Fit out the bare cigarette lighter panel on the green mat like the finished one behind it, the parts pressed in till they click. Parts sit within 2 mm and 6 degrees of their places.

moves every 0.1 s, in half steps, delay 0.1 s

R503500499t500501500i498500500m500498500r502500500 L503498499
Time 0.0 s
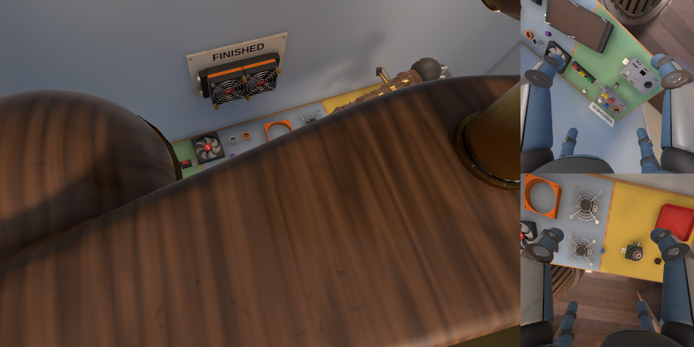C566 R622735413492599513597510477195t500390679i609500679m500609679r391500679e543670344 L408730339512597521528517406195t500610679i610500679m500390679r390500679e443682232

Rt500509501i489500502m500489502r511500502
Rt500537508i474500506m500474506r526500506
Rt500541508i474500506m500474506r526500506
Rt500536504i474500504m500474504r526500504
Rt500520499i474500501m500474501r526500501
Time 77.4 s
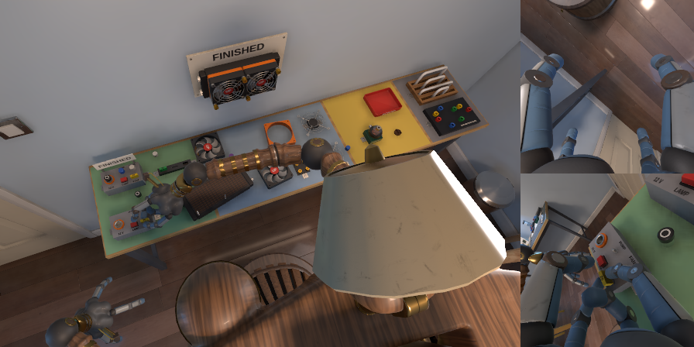C566 R411782325431561461559579519000t500455679i514497676m500474613r479499681e562728368 L378829247512597521528517406195t500610679i610500679m500390679r390500679e460760180

Ri505502503r504501498
Ri501502502r507502498
Ri496503501r506502499
Ri494505500
Ri497502500
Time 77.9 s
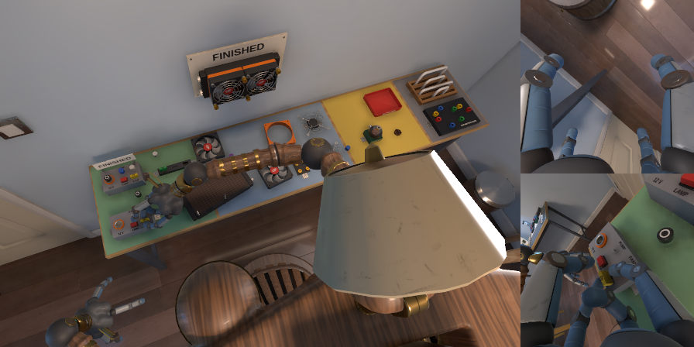C566 R411782325431561461559579519000t500455679i518499679m500474613r481500679e562728369 L378829247512597521528517406195t500610679i610500679m500390679r390500679e460760180

Ri499500500
Ri502499500
Ri502499500
hold
R504494495
R504490493500502500500
R504486495503510497500
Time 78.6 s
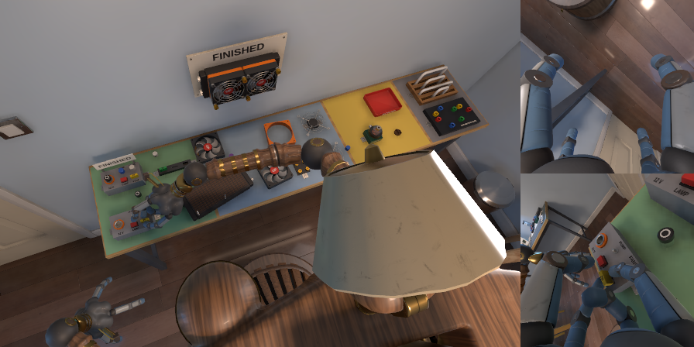C566 R411782324431561461559579519000t500455679i517500679m500474613r482500679e562728369 L378829247512597521528517406195t500610679i610500679m500390679r390500679e460760180

R502482494504518493500
R501482492506528489500e485488499
R499486491507534485500
R496488492508538484500
R494486492506548481500
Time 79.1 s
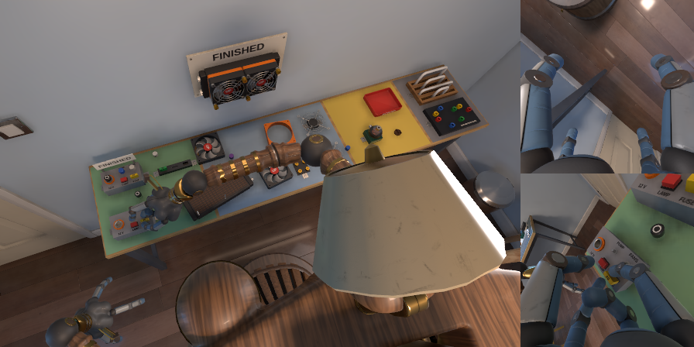C566 R411779323430568477568573509000t500455679i517500679m500474613r482500679e560724369 L378829247512597521528517406195t500610679i610500679m500390679r390500679e460760180

R492486491504558476500
R492484491502562473500
R492484491501562473500
R492486493499562472500
R493484496494562473500
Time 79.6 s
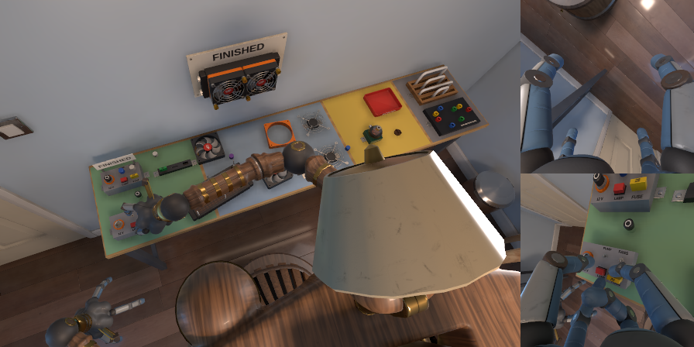C566 R409776323445582512577556471000t500455679i517500679m500474613r482500679e542720360 L378829247512597521528517406195t500610679i610500679m500390679r390500679e460760180

R499484496490562473500
R504486495487560475500
R506490496486556479500
R508496494485550482500
R508500496488542485500
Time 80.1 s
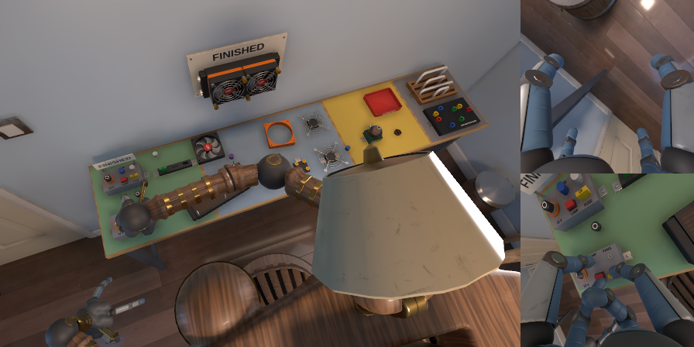C566 R409773323477594525558534426000t500455679i517500679m500474613r482500679e522713343 L378829247512597521528517406195t500610679i610500679m500390679r390500679e460760180

R504502499490532491500
R504504499491524495500
R504504499493516496500
R503502499497508497500
hold
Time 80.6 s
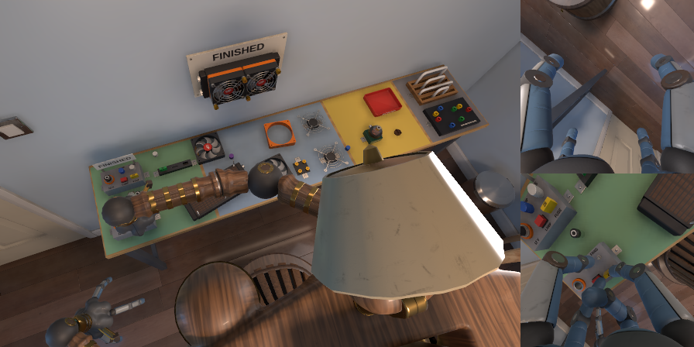C566 R410774323492598520536521409000t500455679i517500679m500474613r482500679e517711336 L378829247512597521528517406195t500610679i610500679m500390679r390500679e461760180

hold
hold
Ri492500500r508500500
hold
hold
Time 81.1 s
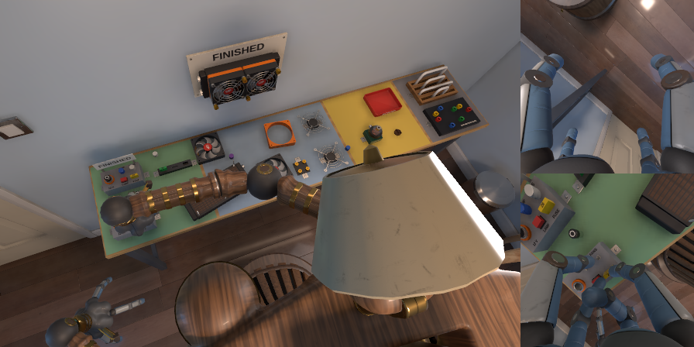C566 R410774323493598519535521409000t500455679i517500679m500474613r483500680e516711335 L378829247512597521528517406195t500610679i610500679m500390679r390500679e461760180

hold
hold
hold
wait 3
R503504497
R503510497501502503500
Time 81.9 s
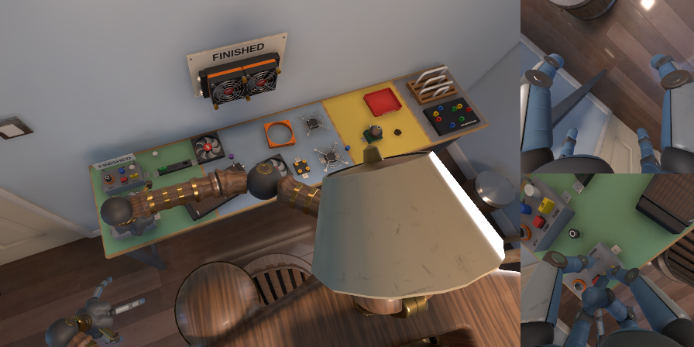C566 R410774323493598519535521409000t500455679i510500679m500474613r490500679e516711335 L378829247512597521528517406195t500610679i610500679m500390679r390500679e460760180

R503512499
R502508501500500500500
R504510501r499500500
R504512501i501500500r498500500
R504518501i502501500r497501501
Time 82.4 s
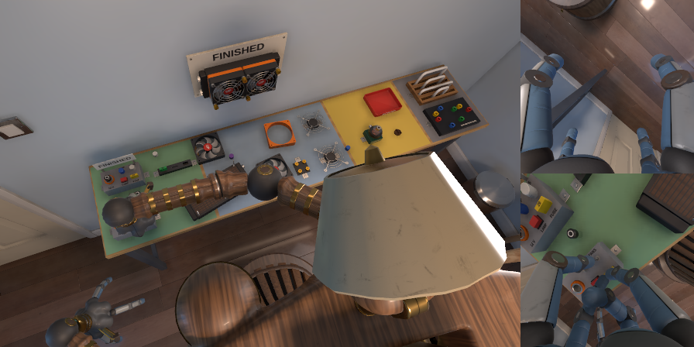C566 R410776323492598520534521409000t500455679i509500679m500474613r491499678e516712335 L378829247512597521528517406195t500610679i610500679m500390679r390500679e460760180

R506522502i503501501r496502502
R508526501i505502502r494503504
R508530501i505503503r492504505
R506528500
R506530500i502501503r496502503
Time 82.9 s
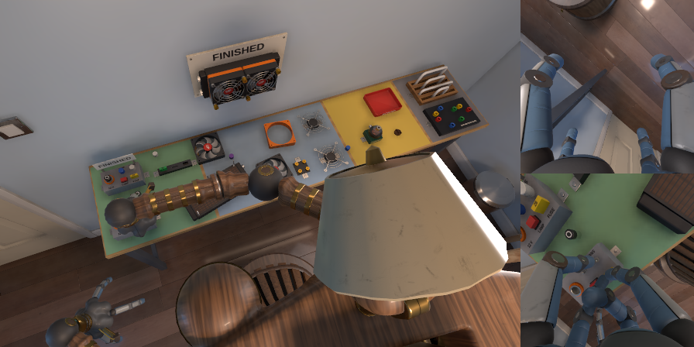C566 R410778323492598520534522409000t500455679i508499677m500474613r492499677e517713335 L378829247512597521528517406195t500610679i610500679m500390679r390500679e460760180

Ri502502503r494503505
Ri501503503
Ri504505504r493505505
Ri506506505r490507506
R502520501i509507505r488508506
R500506500
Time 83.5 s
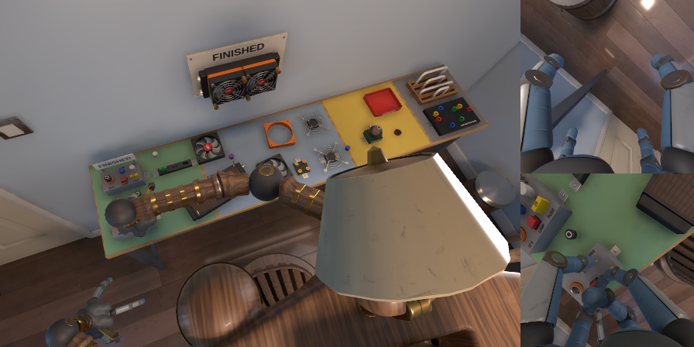C566 R410778323492598520534522409000t500455679i507499678m500474613r492499678e517713335 L378829247512597521528517406195t500610679i610500679m500390679r390500679e460760181

R501490498
R499478496502500501500i503497499r499496499
R490476491509500505500i503493499r502491497
R484480484516500508500i497495497r506494496
R480494479525500508500i498500499r502500499
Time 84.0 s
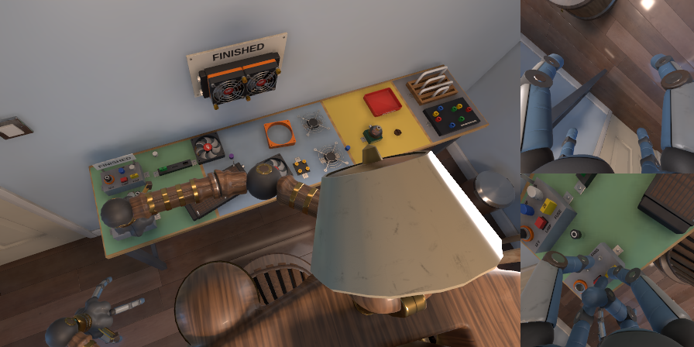C566 R408774323491597523534524409000t500455679i512500680m500474613r488500680e516710335 L378829247512597521528517406195t500610679i610500679m500390679r390500679e460760180

R477504480530500510500
R477510480532500513500
R481514481530500512500
R490518486524500510500
R495520490518498508500
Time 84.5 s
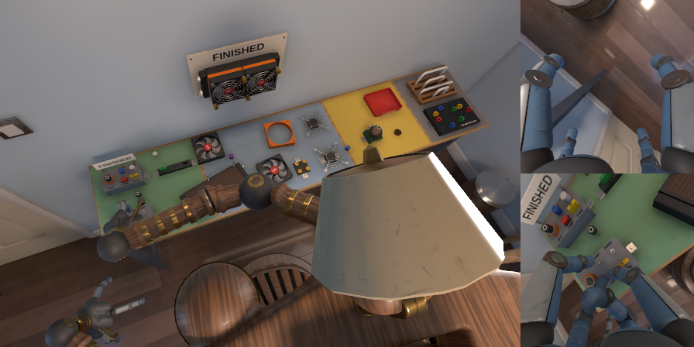C566 R402775319483587547531550419000t500455679i510500679m500474613r490499679e511709326 L378829247512597521528517406195t500610679i610500679m500390679r390500679e460760180

R499518496
R501516498
R502516501
R503518499r500501500
R504522501i500503501r499503501
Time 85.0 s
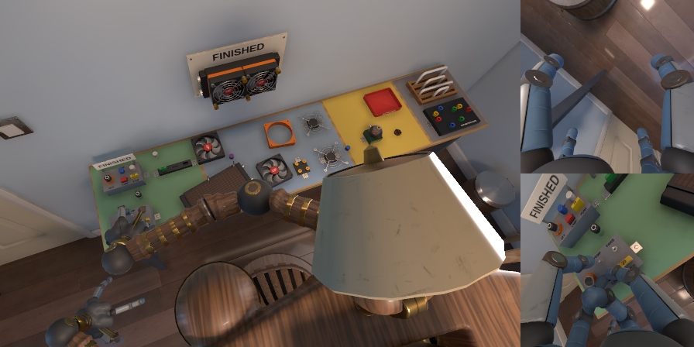C566 R400780318479582554529558424000t500455679i510498678m500474613r491498678e510711323 L378829247512597521528517406195t500610679i610500679m500390679r390500679e460760180

R504526501i501507502r498507502
R503528503i502512503r497512503
Ri503517503r496517503
R503530503i505518503r495518503
R503528503i506518503r493518503
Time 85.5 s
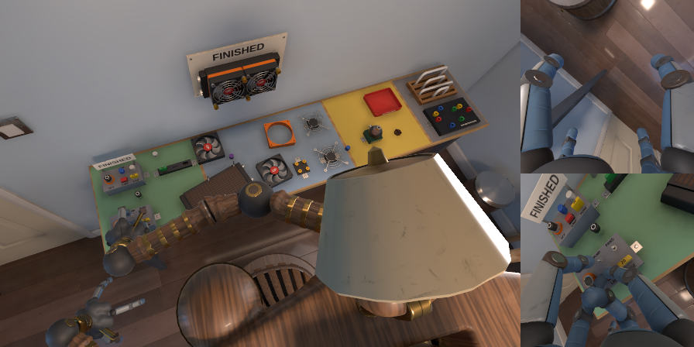C566 R400780318478581555529559424000t500455679i508496679m500474613r492497678e510712322 L379829247512597521528517406195t500610679i610500679m500390679r390500679e460760181

R504522501
R504512501497500497500
R505500497
R504488493
R490482492498494499500i503494499r498493499
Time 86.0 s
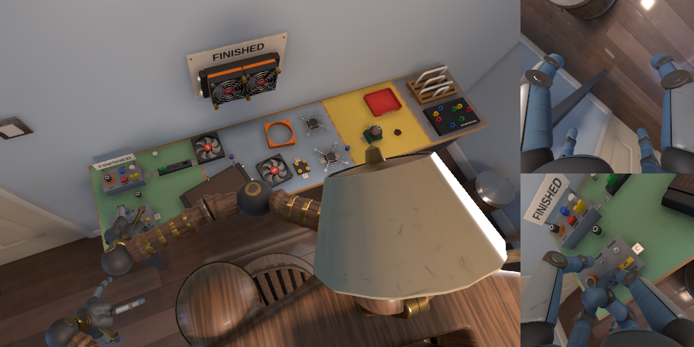C566 R400779319479581555529559424000t500455679i509504680m500474613r491504679e509711323 L378830247512597521528517406195t500610679i610500679m500390679r390500679e460760181

R470482496498488499500i507485501r500484498
R454488500498484499500i502485499r503488498
R449502500499480502500i499498499r501499500
R462514500499482502500i496504498r501504500
R479522499499488502500i496505499
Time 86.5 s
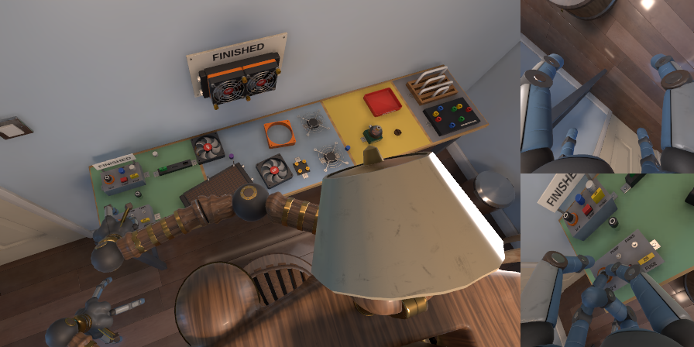C566 R390777318474582551538558428000t500455679i514495680m500474613r490497679e506707318 L378829247512597521528517406195t500610679i610500679m500390679r390500679e460760180

R492522499
R500518500
R503516499
R504518499500498500500r500501501
R504522501i501504501r498503502
